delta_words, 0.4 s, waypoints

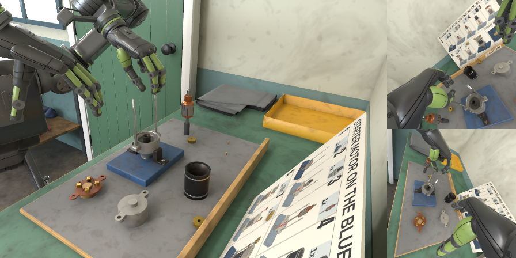R -218 185 410, 0 100 0, 91 0 41, 96, tips 15 -12 123, 21 106 124, 4 106 125, -13 107 122, -28 104 102. L -113 207 607, 16 99 -3, -89 15 42, 18, tips 17 -51 120, 21 -84 125, 4 -84 125, -10 -40 66, -21 -38 60. Base. Camera 427, 2 46 89, 100 -5 0

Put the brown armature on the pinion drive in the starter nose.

R right 1 L right 45 up 11 away 65 tipaway 2 cw 15 tipleft 3 open 1t500500500i500500500m500500500r500500501l500500500 B500500500
